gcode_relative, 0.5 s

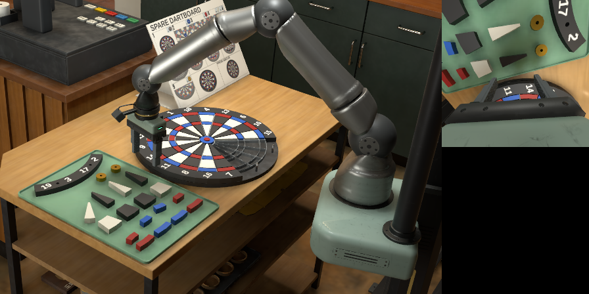R 618 25 73, 0 0 -100, 86 -51 0, 78. Base. Camera 75 1518 1029, 19 -84 -50, -96 -26 7

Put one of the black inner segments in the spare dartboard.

G91 G1 X16.2 Y30.0 Z-28.1 A0.0 B0.0 C10.9 S78.0
